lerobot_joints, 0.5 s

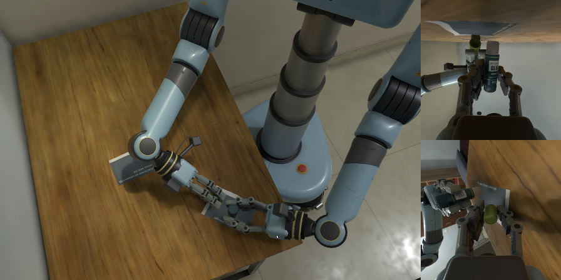R joints 24 3 55 61 -82 -9, 501 -80 774, 6 84 -55, -4 -54 -84, 23. L joints 27 -5 45 74 -73 74, 527 -33 818, 15 -95 -26, 99 15 1, 19. Torso joints 499. Camera 768 28 1670, -42 -19 -89, -41 91 0
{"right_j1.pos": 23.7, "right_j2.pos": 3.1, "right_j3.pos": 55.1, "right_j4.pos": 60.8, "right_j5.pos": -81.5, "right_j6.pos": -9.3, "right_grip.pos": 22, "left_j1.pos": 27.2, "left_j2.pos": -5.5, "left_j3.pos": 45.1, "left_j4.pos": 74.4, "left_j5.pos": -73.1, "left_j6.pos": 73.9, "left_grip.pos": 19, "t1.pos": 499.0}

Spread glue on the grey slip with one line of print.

{"right_j1.pos": 23.8, "right_j2.pos": 3.0, "right_j3.pos": 54.3, "right_j4.pos": 60.6, "right_j5.pos": -81.3, "right_j6.pos": -9.6, "right_grip.pos": 0, "left_j1.pos": 28.9, "left_j2.pos": -6.3, "left_j3.pos": 41.0, "left_j4.pos": 74.6, "left_j5.pos": -71.8, "left_j6.pos": 71.7, "left_grip.pos": 0, "t1.pos": 498.8}
